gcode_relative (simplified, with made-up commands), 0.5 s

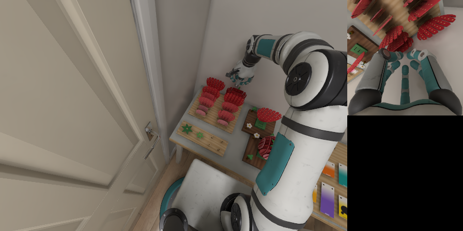R 680 181 218, 20 0 -98, 98 -1 20, 25, tips 0 -20 146, 19 -6 147, 12 16 146, -12 17 147, -20 -6 147. Base. Camera 1 220 831, 44 24 -87, 48 -88 0

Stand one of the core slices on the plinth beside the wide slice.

G91 G1 X22.4 Y98.7 Z-14.1 A-0.4 B-5.1 C0.4 S25.1
